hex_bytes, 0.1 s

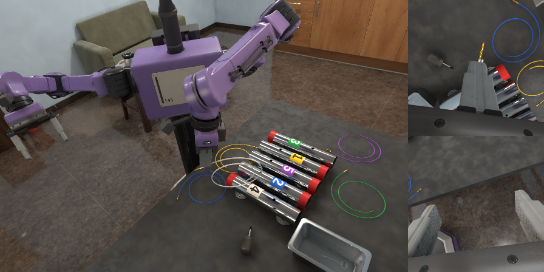R -517 428 521, 45 70 -55, -77 0 -64, 94. L -59 466 440, -13 99 -1, -7 0 100, 0. Base. Camera 737, -9 65 75, 99 13 0

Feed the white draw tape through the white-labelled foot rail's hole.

8008008008008008000006BD7E980B7FF7866EFFFF800800800
